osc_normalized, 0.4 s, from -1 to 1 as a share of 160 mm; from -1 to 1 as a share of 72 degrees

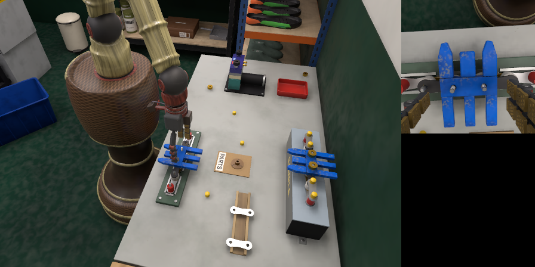R 387 -350 901, 0 0 -100, 8 100 0, 104. Base. Camera 562 -970 1623, -11 69 -72, 99 16 0

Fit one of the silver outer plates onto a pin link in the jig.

[0.333, -0.236, 0.007, -0.001, -0.001, 0.012, 0.02, 0.000, 0.000, 0.000]
